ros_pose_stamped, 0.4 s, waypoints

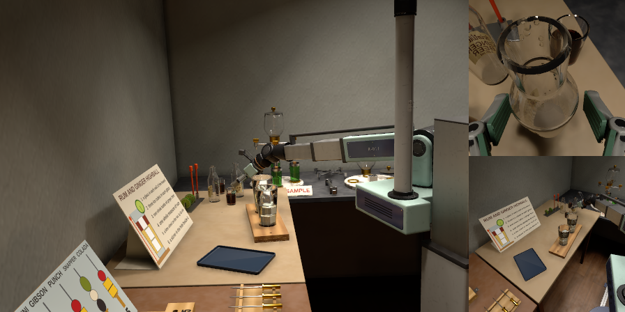R 793 456 64, 48 60 -64, 78 -63 0, 78. Base. Camera -1237 1023 614, 95 -26 -20, -28 -96 -6
pose: {position: {x: 0.7926, y: 0.4558, z: 0.0639}, orientation: {x: -0.818, y: -0.391, z: -0.382, w: 0.181}}
gripper: {position: 0.0781}
base: {forward: 0.0000, left: 0.0000, turn_left: 0.000}

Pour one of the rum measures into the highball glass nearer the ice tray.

pose: {position: {x: 0.7755, y: 0.4250, z: 0.1014}, orientation: {x: -0.819, y: -0.392, z: -0.380, w: 0.179}}
base: {forward: -0.0002, left: 0.0001, turn_left: 0.000}
